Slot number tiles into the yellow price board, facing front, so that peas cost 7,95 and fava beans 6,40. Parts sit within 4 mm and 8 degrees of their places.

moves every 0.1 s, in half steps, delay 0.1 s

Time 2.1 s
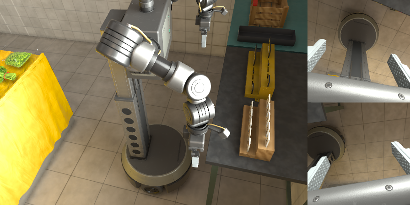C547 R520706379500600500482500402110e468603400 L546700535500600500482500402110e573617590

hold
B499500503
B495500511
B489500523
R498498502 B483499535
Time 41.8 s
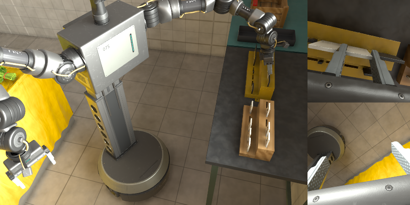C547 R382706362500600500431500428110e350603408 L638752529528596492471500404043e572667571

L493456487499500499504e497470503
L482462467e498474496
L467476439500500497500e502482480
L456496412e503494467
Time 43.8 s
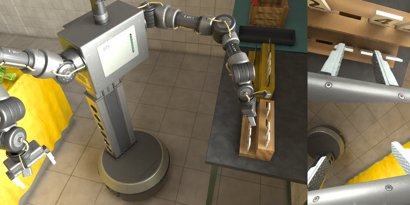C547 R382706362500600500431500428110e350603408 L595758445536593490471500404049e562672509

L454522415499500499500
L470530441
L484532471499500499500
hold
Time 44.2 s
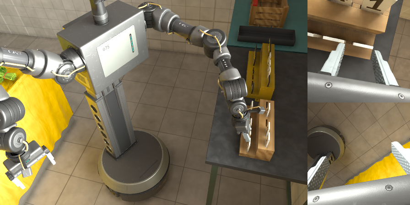C547 R382706362500600500431500428110e350603408 L586762429537592489471500404049e550678493

L500506500
hold
hold
hold
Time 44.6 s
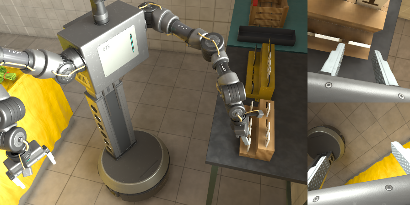C547 R382706362500600500431500428110e350603408 L586765427537592489471500404049e549680491

hold
L508516497
L517530494e483538486
L518538495e480542484
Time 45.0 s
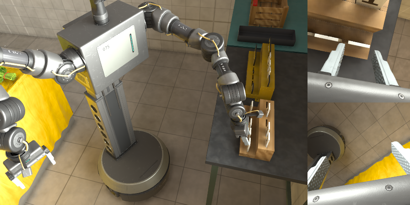C547 R382706362500600500431500428110e350603408 L586765427537592489471500404049e548680491

L517534497501500499500
L508522497
L504512498
hold
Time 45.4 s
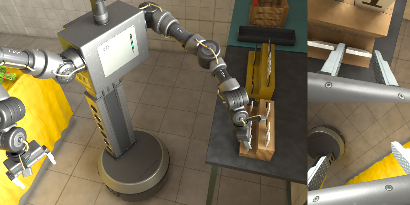C547 R382706362500600500431500428110e350603408 L589772426538592489471501404049e544687488

hold
hold
L500502500500500500485
hold
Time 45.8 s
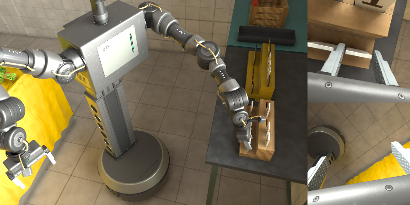C547 R382706362500600500431500428110e350603408 L590772426538592489471500404049e544688487

hold
hold
L501500501
hold
L501500501500500500490
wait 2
L500480500
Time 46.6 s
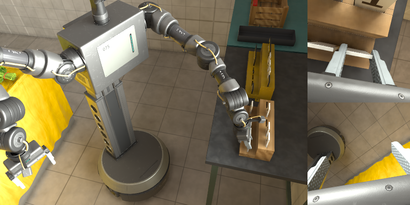C547 R382706362500600500431500428110e350603408 L590773426538592489471500404041e544688488

L499458501
L493438502
L487430505
L482418510
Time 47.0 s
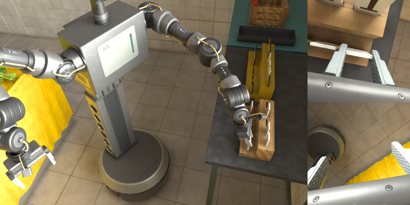C547 R382706362500600500431500428110e350603408 L589766426538592489471500404041e546683489

L482412522
L496428545e551448557
Re500500500 L513458573e557464576
L528484598e564482596
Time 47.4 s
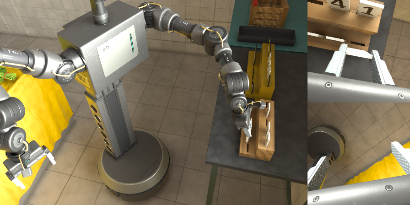C547 R382706362500600500431500428110e350603408 L586751430538592489471500404041e554673496

L536500614e564492607
L540504618
L540504618
L539504616
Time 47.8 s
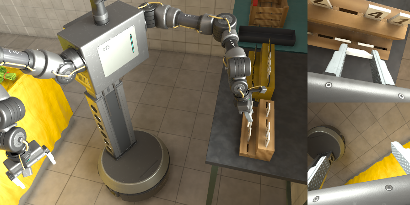C547 R382706362500600500431500428110e350603408 L593749450538592489471500404041e566671516

L537506618
L539506616e524498614
L539504616e519498614
L540504618e510498614
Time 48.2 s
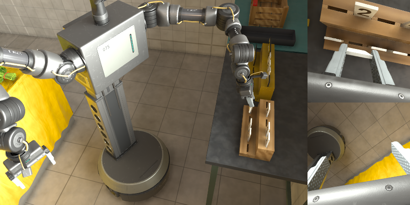C547 R382706362500600500431500428110e350603408 L601750476538592489471500404041e573671544

L537504618e505502614
L537506618e499500612
L537504618
L540502618499500501500
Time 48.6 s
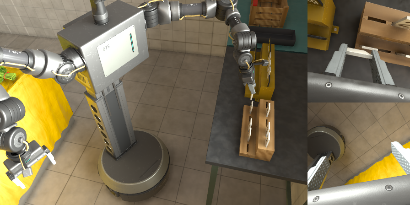C547 R382706362500600500431500428110e350604408 L607751496538592489471500404041e574671561

L539506616
L539504616
L539504616
L540504618
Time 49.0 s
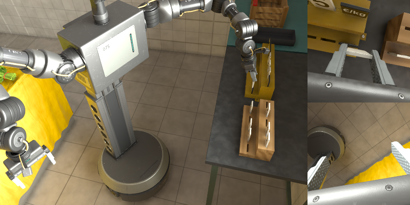C547 R382706362500600500431500428110e350603408 L615752518537592488471500404041e570672581

L539504616
L539504616
L537504618
L537506615
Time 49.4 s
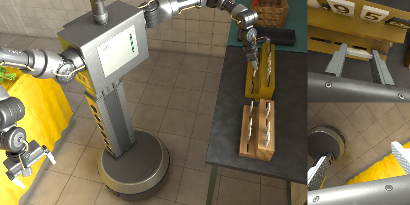C547 R382706362500600500431500428110e350603408 L623753541537592488471500404041e564673597

L536512608
L526528583
L518544553
L509554525
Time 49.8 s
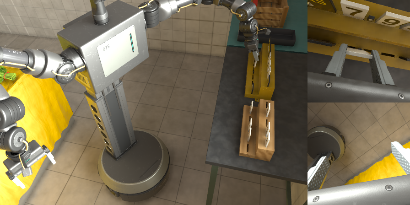C547 R382706362500600500431500428110e350603408 L629756561537592488471499404041e558674607

L503550508e510506490
L500532500
hold
hold
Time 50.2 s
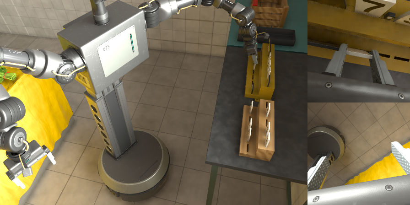C547 R382706362500600500431500428110e350603408 L631765564537592489471500404041e559675606

hold
L499500501
hold
L500504500
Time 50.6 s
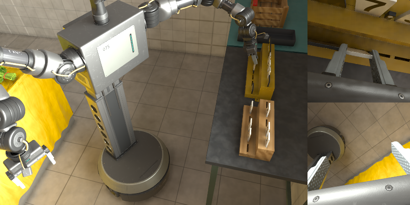C547 R382706362500600500431500428110e350603408 L630765564537592488471500404041e559675606

L499508499
L497510500
L499512501
L500512500
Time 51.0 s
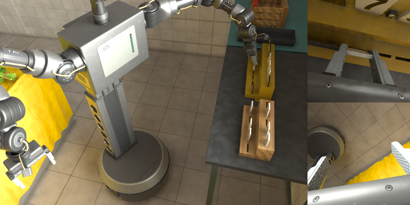C547 R382706362500600500431500428110e350603408 L630767564537592488471500404041e559676605

L500512500
L500512500
L500512500
L500512500
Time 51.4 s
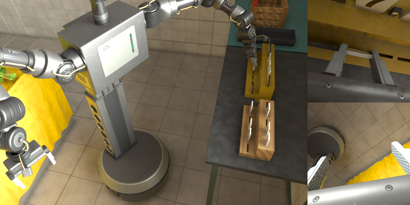C547 R382706362500600500431500428110e350603408 L630769564537592488471499404041e560677605

L500512500
L500514500
L500512500
L500510500
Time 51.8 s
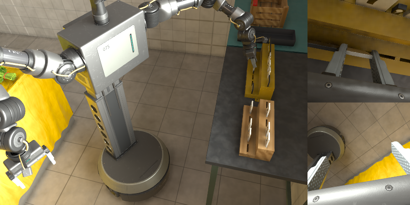C547 R382706362500600500431500428110e350603408 L630772564537592488471500404041e560677604

hold
hold
L499502501
hold
L499502501501500501510
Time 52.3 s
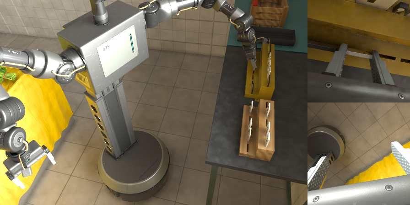C547 R382706362500600500431500428110e350603408 L630772564537592488471499404041e560678604

L499502501501500501504
L500500500
L500482500
L501462499500500500504
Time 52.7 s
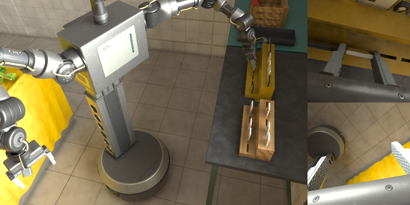C547 R382706362500600500431500428110e350603408 L630773564537592489471500404045e560678603

L500452497
L497456489
L492466462
L488474431
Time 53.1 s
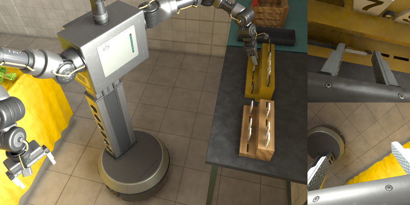C547 R382706362500600500431500428110e350603408 L630764563537592489471500404049e559676605

L485480403
L481482386
L478484378
L478482378e536492421
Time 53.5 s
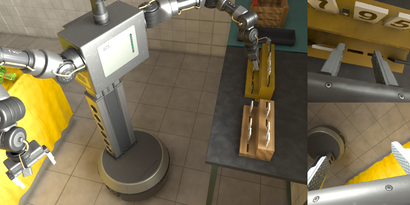C547 R382706362500600500431500428110e350603408 L627760544537592489471500404049e563675598

L477482379e533492416
L478482380e531488411
L477484379
L478484378
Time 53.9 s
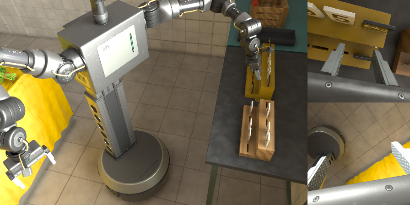C547 R382706362500600500431500428110e350603408 L622757521537592489471500404049e570674583

L478482378
L478484378
L477484379
L477484379
